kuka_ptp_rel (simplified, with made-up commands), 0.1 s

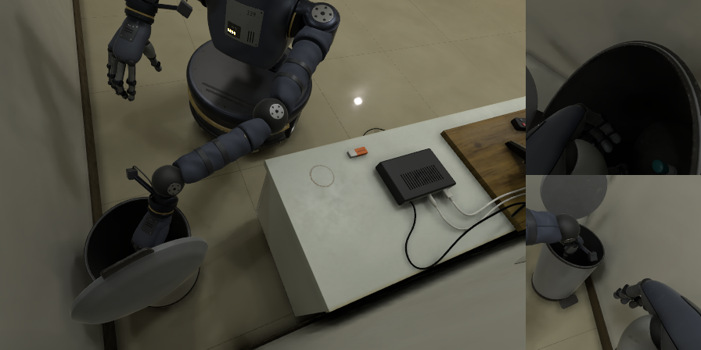R joints 104 36 -77 117 74 -98 78, 487 -92 534, 0 0 -100, 100 0 0, 96, tips 15 -12 123, 21 106 124, 4 106 125, -13 107 122, -28 104 102. L joints 74 2 -68 33 43 -55 30, 778 80 277, 2 6 -100, -100 7 -1, 25, tips 15 -26 124, 21 -69 126, 4 -64 125, -13 -61 122, -27 -63 110. Torso joints 77. Camera 883 344 1050, -49 -10 -86, -41 90 13

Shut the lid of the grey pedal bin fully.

R: PTP_REL {A1 -0.06, A2 0.03, A3 -0.03, A4 0.06, A5 -0.06, A6 0.04, A7 0.03}
L: PTP_REL {A1 1.09, A2 1.71, A3 -0.55, A4 3.94, A5 -1.28, A6 -1.60, A7 3.51}
L: GRIP(46.0)
L: SET_middle({middle_x 0.0, middle_y -0.9, middle_z -0.1})
L: SET_little({little_x 0.0, little_y -3.1, little_z 0.1})
